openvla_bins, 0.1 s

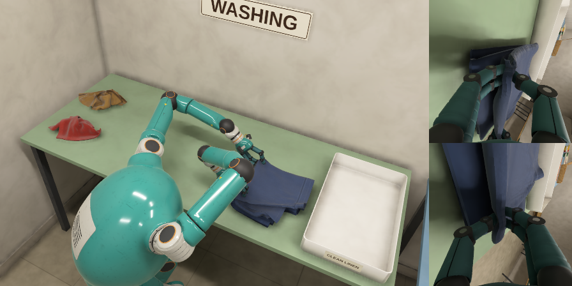R 121 214 1629, 67 72 18, 59 -38 -71, 2, tips 0 -10 145, 12 9 147, -12 9 147. L 210 95 1772, 66 73 17, 60 -37 -71, 4, tips 0 23 144, 12 3 145, -12 1 144. Base. Camera 1297, 3 -75 -66

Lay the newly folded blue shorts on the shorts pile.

125 128 130 128 128 128 0 128 128 128 128 128 128 128 128 128 125 128 130 128 129 128 0 128 128 128 128 128 128 128 128 128 128 128 128
